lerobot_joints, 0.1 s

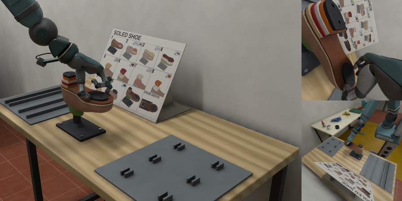R joints -58 26 122 -11 -43, 358 450 934, 47 -2 -88, -2 100 -3, 36, tips 15 12 112, 15 82 113, 6 44 73. Torso joints 634. Base. Camera 1160 -96 1306, -67 64 -37, 69 73 0
{"j1.pos": -57.8, "j2.pos": 25.8, "j3.pos": 121.8, "j4.pos": -11.5, "j5.pos": -43.1, "grip.pos": 37, "thumb_x.pos": 15.0, "thumb_y.pos": 11.8, "thumb_z.pos": 111.7, "index_x.pos": 15.0, "index_y.pos": 81.6, "index_z.pos": 112.7, "middle_x.pos": 6.3, "middle_y.pos": 43.7, "middle_z.pos": 73.4, "t1.pos": 634.4, "forward.pos": 0.0, "left.pos": 0.0, "turn_left.pos": 0.0}

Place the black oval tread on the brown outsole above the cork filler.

{"j1.pos": -57.8, "j2.pos": 25.4, "j3.pos": 121.9, "j4.pos": -11.1, "j5.pos": -43.1, "grip.pos": 37, "thumb_x.pos": 14.5, "thumb_y.pos": 12.2, "thumb_z.pos": 111.3, "index_x.pos": 15.1, "index_y.pos": 81.9, "index_z.pos": 112.8, "middle_x.pos": 6.3, "middle_y.pos": 43.7, "middle_z.pos": 73.3, "t1.pos": 634.4, "forward.pos": -0.1, "left.pos": 0.0, "turn_left.pos": 0.0}
